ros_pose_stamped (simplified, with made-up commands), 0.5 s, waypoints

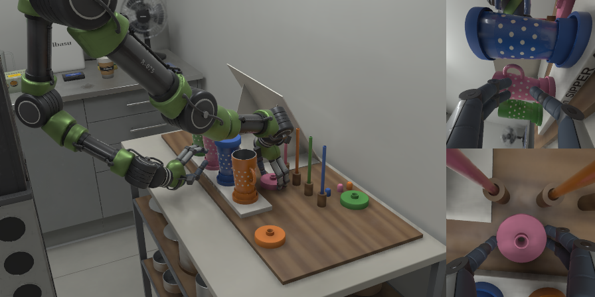R 631 53 933, 17 3 -98, 16 -99 0, 73, tips 0 -44 145, 12 46 147, -12 45 147. L 449 175 996, 93 34 14, 13 5 -99, 29, tips 0 24 146, 12 -23 147, -12 -23 147. Base. Camera -38 -1155 1698, 35 83 -43, 91 -40 -4
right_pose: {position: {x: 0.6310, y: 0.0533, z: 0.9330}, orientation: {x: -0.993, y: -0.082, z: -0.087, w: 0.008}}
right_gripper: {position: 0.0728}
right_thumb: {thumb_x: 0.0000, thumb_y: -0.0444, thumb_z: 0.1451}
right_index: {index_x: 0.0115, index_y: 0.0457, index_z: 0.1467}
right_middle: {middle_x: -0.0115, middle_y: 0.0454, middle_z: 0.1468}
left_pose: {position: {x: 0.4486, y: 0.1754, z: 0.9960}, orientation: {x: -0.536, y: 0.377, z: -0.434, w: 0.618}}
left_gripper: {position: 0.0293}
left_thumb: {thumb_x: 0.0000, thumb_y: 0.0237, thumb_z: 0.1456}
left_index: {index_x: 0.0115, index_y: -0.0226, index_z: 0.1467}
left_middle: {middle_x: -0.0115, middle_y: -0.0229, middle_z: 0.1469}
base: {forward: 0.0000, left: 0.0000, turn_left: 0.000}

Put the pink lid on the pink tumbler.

right_pose: {position: {x: 0.6275, y: 0.0630, z: 1.0518}, orientation: {x: -0.962, y: -0.190, z: -0.189, w: 0.049}}
right_gripper: {position: 0.0578}
right_thumb: {thumb_x: 0.0000, thumb_y: -0.0303, thumb_z: 0.1441}
right_index: {index_x: 0.0115, index_y: 0.0333, index_z: 0.1464}
right_middle: {middle_x: -0.0115, middle_y: 0.0332, middle_z: 0.1465}
left_pose: {position: {x: 0.4483, y: 0.1755, z: 0.9962}, orientation: {x: -0.536, y: 0.377, z: -0.434, w: 0.618}}
left_gripper: {position: 0.0296}
left_thumb: {thumb_x: 0.0000, thumb_y: 0.0239, thumb_z: 0.1456}
left_index: {index_x: 0.0115, index_y: -0.0231, index_z: 0.1459}
left_middle: {middle_x: -0.0115, middle_y: -0.0228, middle_z: 0.1470}
